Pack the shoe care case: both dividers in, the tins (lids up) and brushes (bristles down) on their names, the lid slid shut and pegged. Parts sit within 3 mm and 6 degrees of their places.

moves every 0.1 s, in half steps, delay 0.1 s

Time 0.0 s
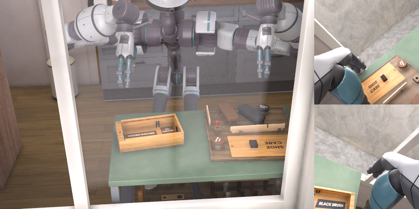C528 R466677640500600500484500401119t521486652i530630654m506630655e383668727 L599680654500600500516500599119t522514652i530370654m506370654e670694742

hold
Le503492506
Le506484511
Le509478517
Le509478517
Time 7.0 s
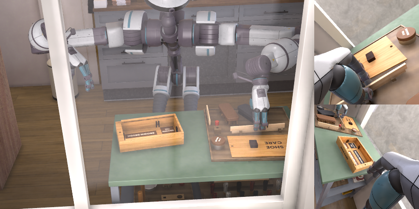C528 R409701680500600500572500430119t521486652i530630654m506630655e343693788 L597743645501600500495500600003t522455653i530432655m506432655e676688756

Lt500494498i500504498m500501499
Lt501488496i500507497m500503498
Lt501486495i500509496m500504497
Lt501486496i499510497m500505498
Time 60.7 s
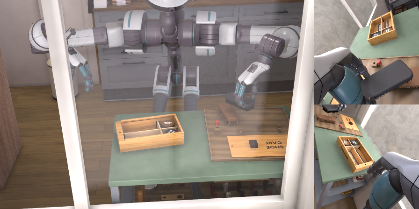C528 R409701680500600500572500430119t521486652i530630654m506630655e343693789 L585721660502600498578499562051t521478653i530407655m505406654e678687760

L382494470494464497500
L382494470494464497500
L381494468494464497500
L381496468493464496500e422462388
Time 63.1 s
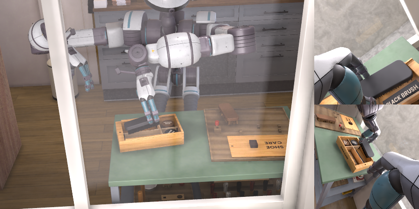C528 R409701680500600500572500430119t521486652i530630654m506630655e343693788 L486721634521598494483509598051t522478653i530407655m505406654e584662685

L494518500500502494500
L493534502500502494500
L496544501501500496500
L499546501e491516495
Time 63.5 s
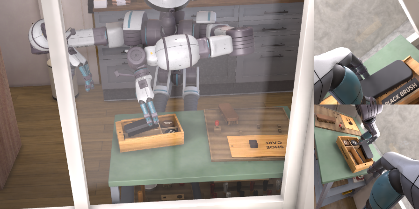C528 R409701680500600500572500430119t521486652i530630654m506630655e343693788 L485726634524597494484510598051t522478653i530407655m505406654e582665684

L500542500
L500532500
L500522500
L500508500
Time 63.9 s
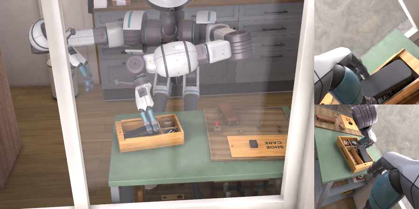C528 R409701680500600500572500430119t521486652i530630654m506630655e343693789 L485734634524597495484509598051t522478653i530407655m505406654e581667683

hold
hold
hold
hold
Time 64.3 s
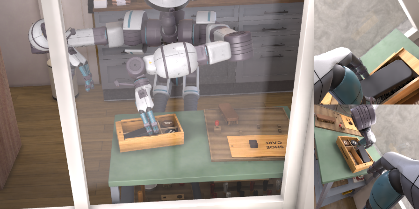C528 R409701681500600500572500430119t521486652i530630654m506630655e343693789 L485734634524597494484510598051t522478653i530407655m505407654e581668683

hold
L500500500500500500500
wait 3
Lt501481497i499512498m501506499
Lt500495500i500503500m500502500
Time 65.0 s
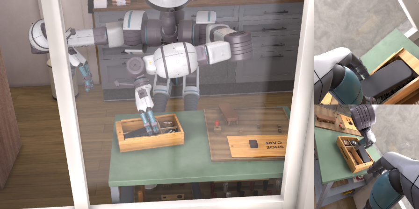C528 R409701680500600500572500430119t521486652i530630654m506630655e343693789 L485734634524597494484510598051t522478653i530407655m506406654e581667683

Lt500501500i500499500m500499500
hold
Li500499500m500499500
Lt500500499i500499500m500499500
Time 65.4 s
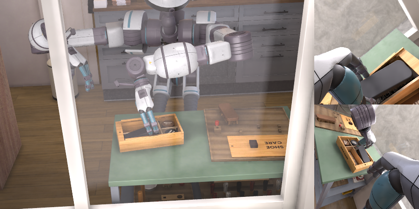C528 R409701680500600500572500430119t521486652i530630654m506630655e343693789 L485734634524597494484510598055t522481653i530405655m506405654e581668683

Lt500502500i500497500m500497500
Lt500503500i500497500
L500498500t500502500
L501488499
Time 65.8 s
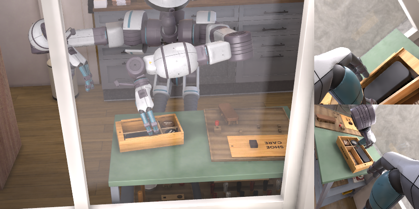C528 R409701680500600500572500430119t521486652i530630654m506630655e343693789 L485734634524597494484510598060t522483653i530402655m506402654e581668683

L504476501501502499500t500499500
L519460507503510500500
L534454514503518503500t500502500i500498500m500498500
L558466520504528504500t500505500i500495500m500495500e595484525
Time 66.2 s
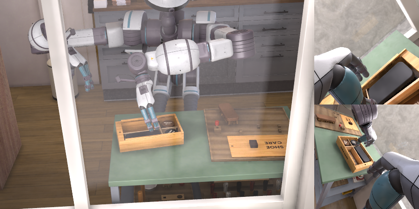C528 R408701680500600500572500430119t521486652i530630654m506630655e343693789 L488727635524597494490509599060t522482653i530402655m506402654e587665685

L573488526506534503500e614494532
L578498528506538503500e627508539
L578500528507538504500e627518544
L578500528507538504500e625520551
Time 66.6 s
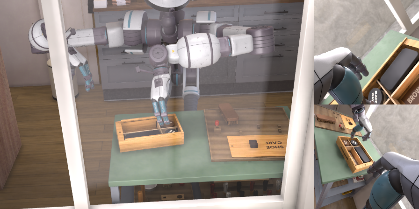C528 R409701680500600500572500430119t521486652i530630654m506630655e343693789 L503726641520598492516505599069t522487653i530398655m505397654e611665692

L580498530507538504500e621520559
L578498531509540505500e617520566
L580500530509540505500
L580500527507538504500
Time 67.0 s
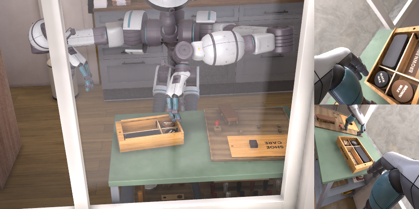C528 R409701680500600500572500430119t521486652i530630654m506630655e343693789 L517725646515598491539502592069t522487653i530397655m506397654e629668701

L578500528507538504500
L577500527507538504500
L578498528509538505500e579524579
L580500527510538504500e572522578
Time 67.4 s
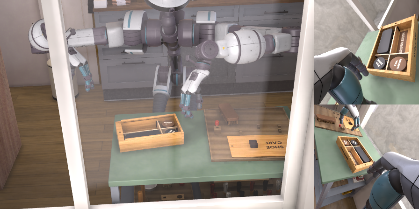C528 R409701680500600500572500430119t521486652i530630654m506630655e343693789 L535725653510599492565499576069t522487653i530397655m506397654e653676720

L580500527507540504500e565526577
L578500525507540504500e555526573
L580500527507538504500e549522570
L578500528510538504500
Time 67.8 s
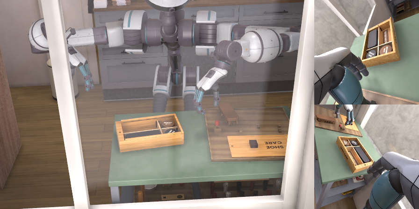C528 R409701681500600500572500430119t521486652i530630654m506630655e343692789 L548725658506600494582499558069t522487653i530397655m506397654e663679732

L577496527509538503500
L577502527509540503500
L575504525509538503500
L570514523509534503500
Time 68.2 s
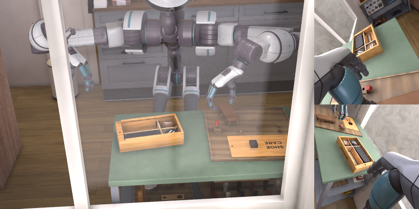C528 R409701680500600500572500430119t521486652i530630654m506630655e343693789 L564725663502600497594499533069t522487653i530397655m506397654e671684744

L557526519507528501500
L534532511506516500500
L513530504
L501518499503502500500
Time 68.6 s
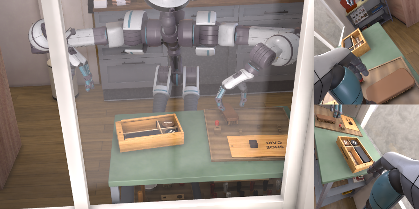C528 R409701680500600500572500430119t521486652i530630654m506630655e343693789 L574730667501600500598499517069t522487653i530397655m506397654e674688750

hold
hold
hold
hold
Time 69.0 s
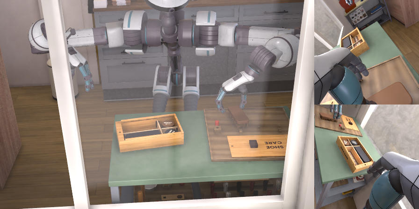C528 R409701680500600500572500430119t521486652i530630654m506630655e343693789 L574731667500600501599499517069t522487653i530397655m506397654e674688750

hold
L510502493
L522502485
L541504475
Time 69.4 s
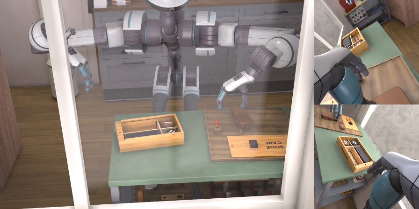C528 R409701680500600500572500430119t521486652i530630654m506630655e343693789 L576731665500600501599499517069t522487653i530397655m506397654e674688750

L550504468499500501500
L546504469
L532504478e501496501
L515502490e501494501
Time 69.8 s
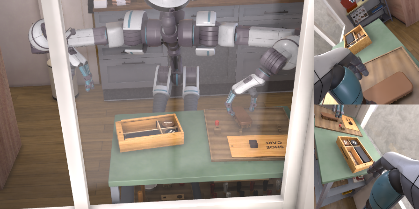C528 R409701680500600500572500430119t521486652i530630654m506630655e343693789 L584732660499600501599501517069t522487653i530397655m506397654e675689751

hold
L500500500
hold
hold
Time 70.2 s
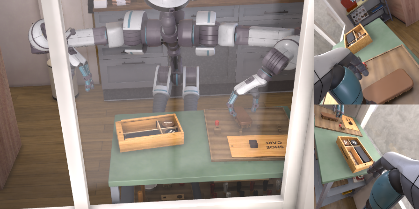C528 R409701680500600500572500430119t521486652i530630654m506630655e343693789 L585732659500600500599500517069t522487653i530397655m506397654e675688751

L503508497499502499500
L506516494
L507530493
L507538493
L504534496
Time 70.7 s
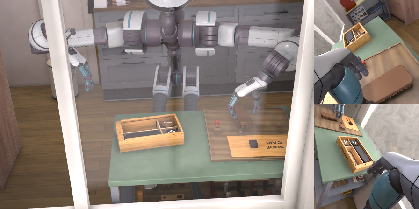C528 R409701680500600500572500430119t521486652i530630654m506630655e343693789 L586736658500600500599500516069t522487653i530397655m506397654e675689751

L503524500
L500512500
L500504500
hold
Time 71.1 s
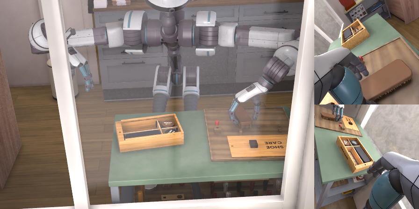C528 R409701680500600500572500430119t521486652i530630654m506630655e343693789 L586741658500600500599500516069t522487653i530397655m506397654e675690751

Lt500496500i500502500m500502500
Lt500493500i500505500m500505500
Lt500490500i500508500m500508500
Lt500489500i500510500m500510500
Lt500491500i500511500m500511500
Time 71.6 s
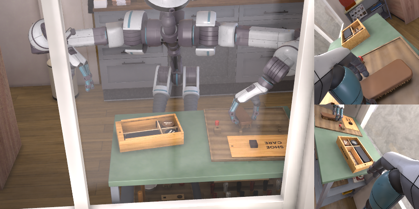C528 R409701680500600500572500430119t521486652i530630654m506630655e343693789 L586741658500600500599500516055t522479653i530404655m506403654e675690751

Lt500496499i500503499m500500499
Lt501485497i500508498m500502498
Lt501474495i500513497m501504498
Lm501507498
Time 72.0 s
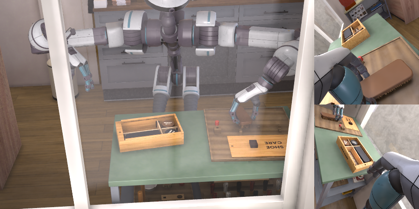C528 R409701680500600500572500430119t521486652i530630654m506630655e343693789 L586741658500600500599500516052t522478653i530406654m505405654e675690751

Lt502475495i499517497m500510498
Li499518497m500510498
hold
Lt502475495
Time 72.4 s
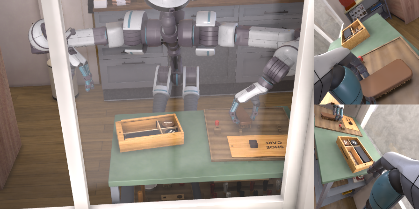C528 R409701680500600500572500430119t521486652i530630654m506630655e343693789 L586741658500600500599500516051t521477653i530406655m505405654e675690751

L500498500
L500486500
L500468500
L494440500500498500500
L484418499500494500500
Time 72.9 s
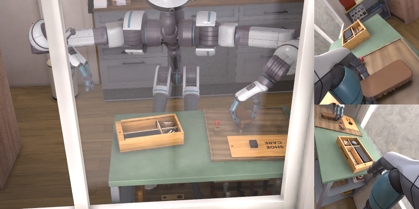C528 R409701680500600500572500430119t521486652i530630654m506630655e343693789 L586738658500600500599500516051t521477653i530406655m506405654e675689751

Re500498500 L458416498500482497500e490474482
L431434497500470494500e485472472
L412460496500462494500e481474465
L405482495499460496500e478480459
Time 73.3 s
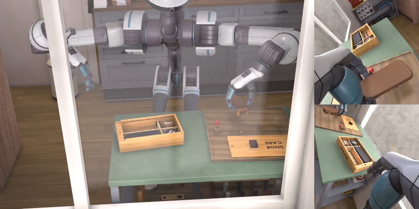C528 R409701680500600500572500430119t521486652i530630654m506630655e343692789 L579723657502600500596498528051t521477653i530406655m506405654e673685748

L405494495499460496500e472474454
L405496495497460494500e466474445
L405494495497458494500e458474437
L404494493499458496500e449466432
